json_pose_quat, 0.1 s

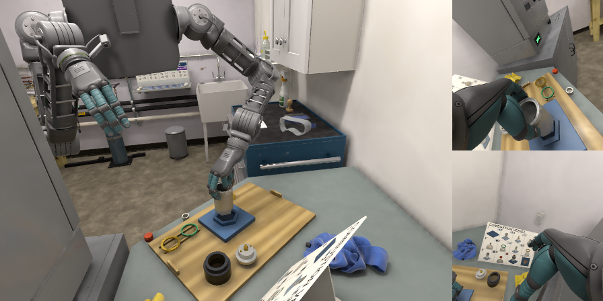R 466 -91 433, 12 31 -94, 99 3 14, 96, tips 15 -12 123, 21 106 124, 4 106 125, -13 107 122. L 419 147 141, 0 -1 -100, -40 91 -1, 52, tips 18 -13 125, 23 -81 125, 6 -79 125, -10 -43 56. Base. Camera 1035 -87 589, -84 34 -43, 41 91 -7
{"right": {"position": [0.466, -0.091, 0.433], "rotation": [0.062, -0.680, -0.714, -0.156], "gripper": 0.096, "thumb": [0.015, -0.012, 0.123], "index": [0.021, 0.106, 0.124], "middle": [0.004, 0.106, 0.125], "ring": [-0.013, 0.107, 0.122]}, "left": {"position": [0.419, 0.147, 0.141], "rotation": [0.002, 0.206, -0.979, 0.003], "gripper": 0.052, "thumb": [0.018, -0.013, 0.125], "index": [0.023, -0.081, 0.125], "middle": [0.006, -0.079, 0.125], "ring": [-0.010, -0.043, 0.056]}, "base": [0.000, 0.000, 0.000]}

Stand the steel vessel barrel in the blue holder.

{"right": {"position": [0.467, -0.090, 0.433], "rotation": [0.062, -0.679, -0.714, -0.156]}, "left": {"position": [0.420, 0.147, 0.138], "rotation": [0.001, 0.209, -0.978, 0.006], "gripper": 0.037, "thumb": [0.021, -0.060, 0.108], "index": [0.021, -0.055, 0.119], "middle": [0.005, -0.056, 0.118], "ring": [-0.010, -0.043, 0.055]}}
